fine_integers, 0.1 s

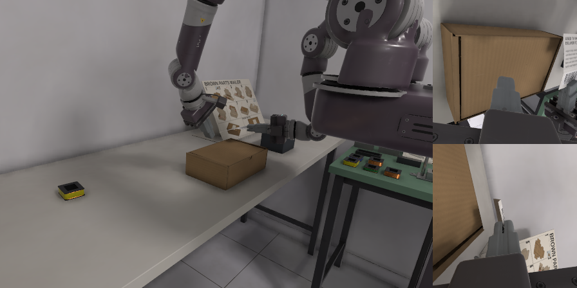R 454 -180 141, 95 29 -11, 12 0 99, 0. L 491 11 144, 0 -57 -82, -1 -82 57, 0. Base. Camera -34 665 379, 57 -76 -30, -78 -62 7
45369,-18010,14107,11568,15010,13784,32,49134,1068,14443,25353,-169,35,0,0,0,0

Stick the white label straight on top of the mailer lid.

44663,-13507,13994,11497,14915,13857,0,49122,1067,14456,25345,-173,38,0,3,-4,-2
